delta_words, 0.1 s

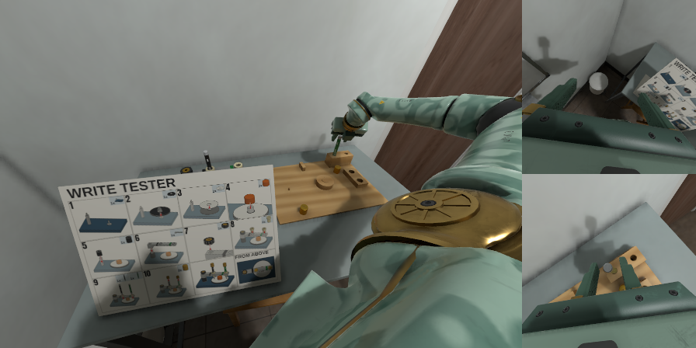R 326 358 644, 9 81 58, 99 1 -17, 37. L -464 91 -158, -39 73 56, 78 -5 62, 110. Base. Head -43 41. Camera 500, 0 65 76, 100 0 0

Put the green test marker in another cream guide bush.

R left 1 down 14 tipaway 0 L right 0 B500500500
